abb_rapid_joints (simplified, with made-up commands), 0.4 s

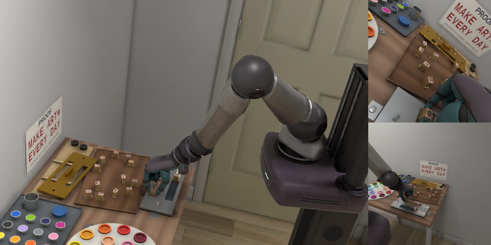R joints -39 56 -38 128 -15 -32 53, 467 0 35, 3 -1 -100, 97 -23 3, 5, tips 15 32 124, 16 59 126, 7 45 64, -10 42 58, -22 41 52. Torso joints 727. Base. Camera 533 1216 1005, -9 -86 -51, -99 2 14
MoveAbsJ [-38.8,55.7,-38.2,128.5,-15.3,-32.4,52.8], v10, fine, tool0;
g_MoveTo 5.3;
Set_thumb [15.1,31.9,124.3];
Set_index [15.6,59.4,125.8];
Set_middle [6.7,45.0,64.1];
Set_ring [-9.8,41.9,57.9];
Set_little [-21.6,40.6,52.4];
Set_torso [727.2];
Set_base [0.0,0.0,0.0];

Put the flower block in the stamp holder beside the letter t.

MoveAbsJ [-38.7,57.1,-37.8,128.0,-14.4,-33.0,52.8], v20, fine, tool0;
g_MoveTo 0.0;
Set_thumb [16.0,40.0,121.8];
Set_index [16.6,51.2,123.4];
Set_middle [6.7,44.9,63.9];
Set_ring [-9.9,42.0,57.7];
Set_little [-21.3,40.8,53.1];
Set_base [0.1,-0.1,0.0];
